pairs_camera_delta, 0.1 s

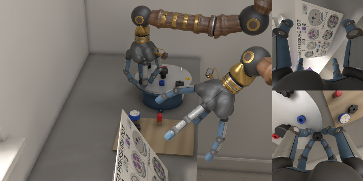R 28 -43 1879, 2 86 52, -99 9 -11, 43, tips 0 -31 178, 31 0 179, 0 31 179, -31 0 179. L 142 108 1328, -63 66 41, 45 -12 88, 195, tips 0 110 179, 110 0 179, 0 -110 179, -110 0 179. Base. Camera 1078, -2 -85 -52

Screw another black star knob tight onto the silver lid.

R: position x=+0 y=+0 z=-1 rotation rx=-0.5 ry=-20.4 rz=-12.6 grip=+1 thumb thumb_x=+0 thumb_y=+0 thumb_z=+0 index index_x=+0 index_y=+0 index_z=+0 middle middle_x=+0 middle_y=+0 middle_z=+0 ring ring_x=+0 ring_y=+0 ring_z=+0 | L: position x=+0 y=+0 z=+0 rotation rx=-0.1 ry=+0.0 rz=+0.0 ring ring_x=+0 ring_y=+0 ring_z=+0 | base forward=+0 left=+0 turn_left=+0.0
